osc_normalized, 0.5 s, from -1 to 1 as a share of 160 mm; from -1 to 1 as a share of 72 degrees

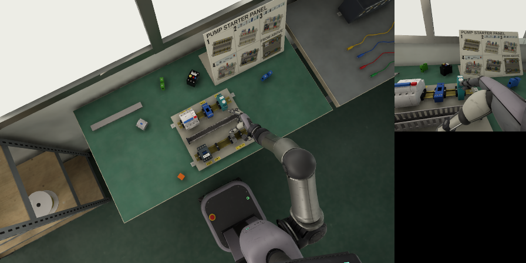R 543 -147 113, 35 64 -69, 88 -48 0, 81, tips 13 -11 103, 20 89 104, 5 89 106, -8 34 55. Base. Camera 410 97 1204, 15 -8 -99, -45 -89 0

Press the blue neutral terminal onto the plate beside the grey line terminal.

[0.300, -0.684, -0.047, -0.003, 0.008, -0.259, -1.00, 0.000, 0.000, 0.000, 0.000, 0.000, 0.000, 0.000, 0.000, 0.000, 0.000, 0.000, 0.000, 0.000, 0.000, 0.000]
